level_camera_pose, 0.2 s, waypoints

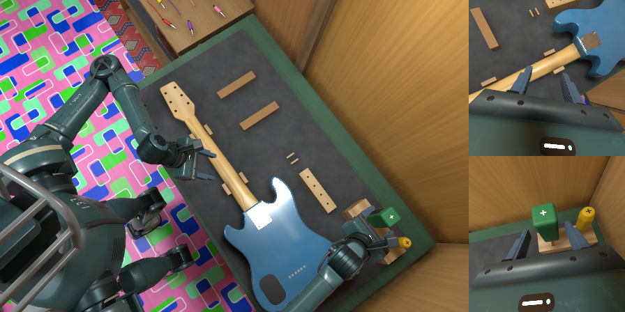R 385 916 41, 66 60 45, 56 0 -83, 68. L -71 971 204, 64 76 -5, -7 -1 -100, 56. Base. Camera 1128, 0 97 24, 100 0 0
R596729260566560545556500417068 L482743301564576495493499400056 B500500500

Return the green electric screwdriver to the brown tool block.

R588722255566560545556501417068 L475734302564577495493499400056
